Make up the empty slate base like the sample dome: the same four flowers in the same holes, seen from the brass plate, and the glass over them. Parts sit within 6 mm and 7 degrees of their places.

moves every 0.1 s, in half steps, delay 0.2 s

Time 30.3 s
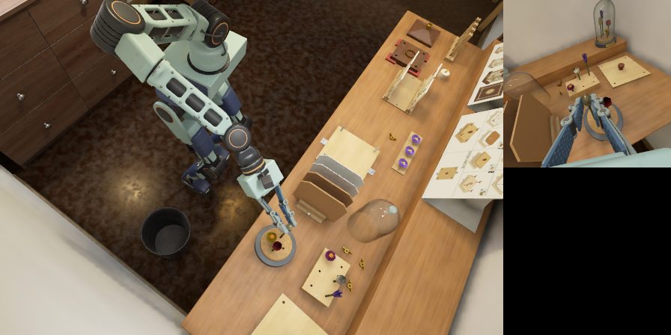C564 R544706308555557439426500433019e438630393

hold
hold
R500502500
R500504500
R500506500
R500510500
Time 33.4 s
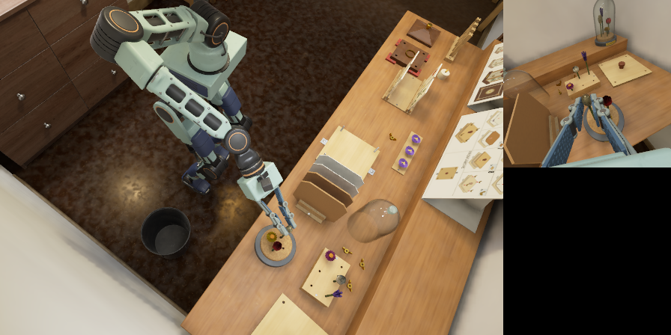C564 R544709307555557439426500433019e436634391

hold
hold
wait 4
R500498500
R500494500
R496494504
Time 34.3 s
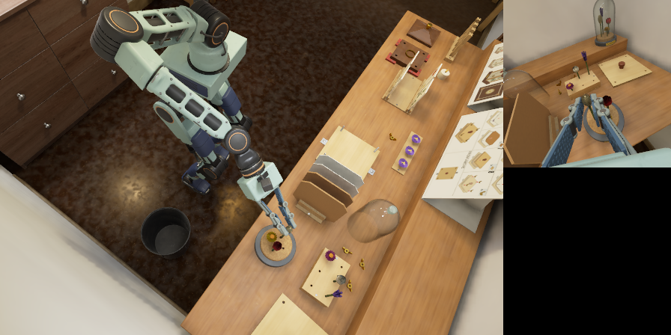C564 R544709307555557439426500433019e436634392

R494496506
R494498506
hold
hold
hold
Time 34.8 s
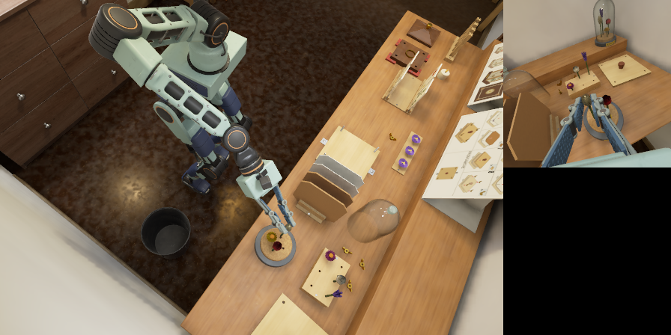C564 R543708308555557439426500433019e435633393

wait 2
R500504500
R500508500
R500510500
R502512500
R500500500
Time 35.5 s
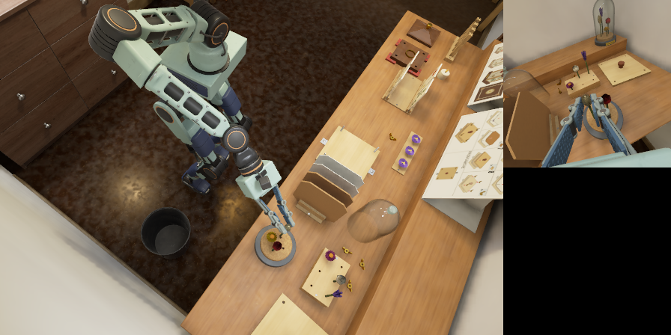C564 R543709308555557439426500433019e435634392

hold
hold
hold
hold
hold
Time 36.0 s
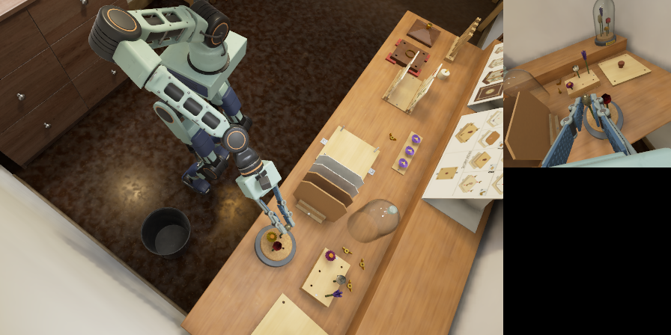C564 R543709308555557439426500433019e435634392

hold
R500498500
R500494500
R504494500
R506496498
R506500498
R502500500
hold
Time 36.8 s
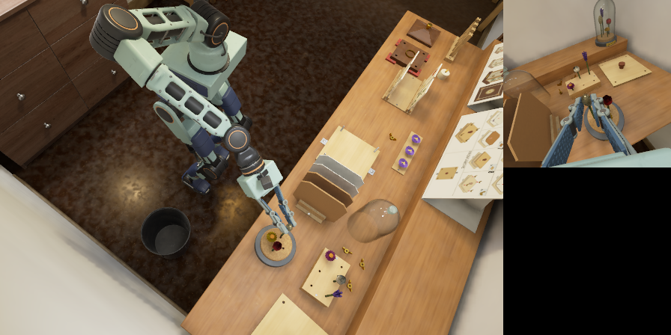C564 R545708308555557439426500433019e436633392

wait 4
R500504500
R500510500
R500512500
R500512500
R500500500
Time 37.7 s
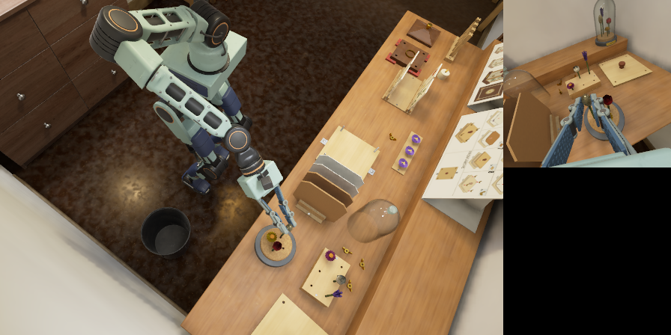C564 R545709308555557439426500433019e435635391

hold
hold
hold
hold
hold
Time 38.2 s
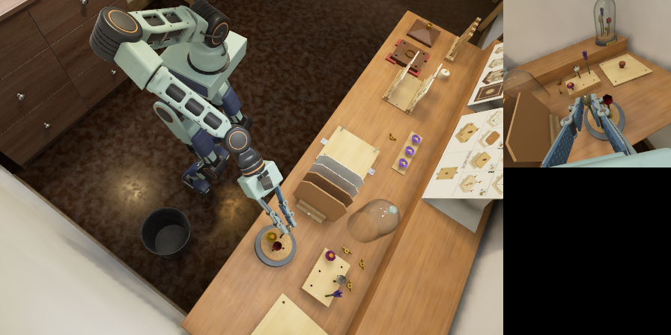C564 R545709308555557439426500433019e436634392

R500498500
R498494498
R496494496
R492496494
hold
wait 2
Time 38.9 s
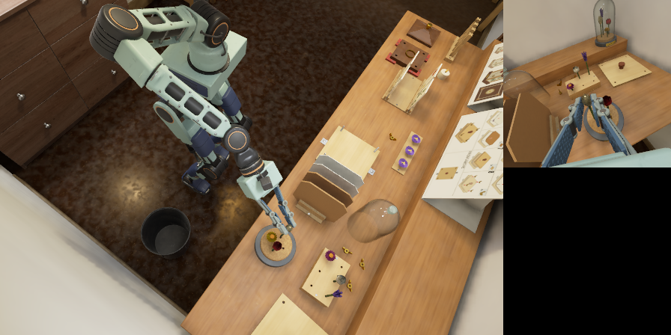C564 R544708307555557439426500433019e436633393

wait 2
R500502500
R500506500
R500510500
R500512500
R500512500
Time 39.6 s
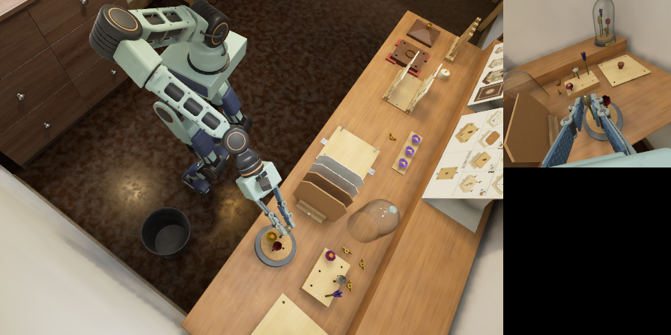C564 R544709307555557439426500433019e436634392

R500500500
hold
hold
R500500500
hold
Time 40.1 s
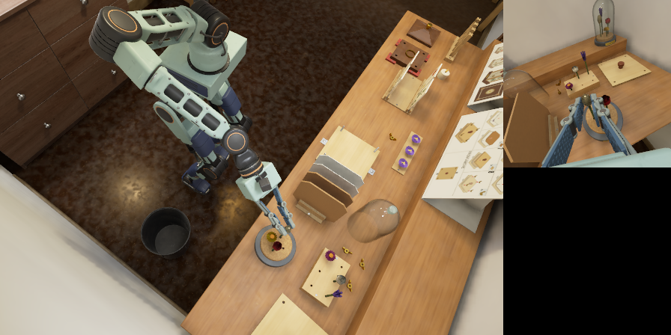C564 R544709307555557439426500433019e436634392

hold
R500498500
R500494500
R504494498
R510496496
R508500496
hold
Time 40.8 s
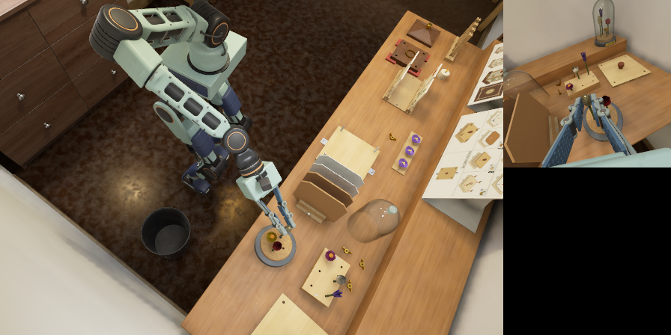C564 R544708307555557439426501433019e437633392

hold
hold
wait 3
R500504500
R500510500
R502512500
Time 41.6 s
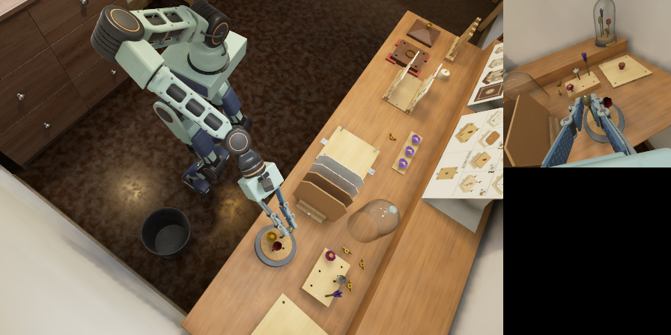C564 R545708307555557439426500433019e437634391

R502512500
R500500500
hold
hold
hold
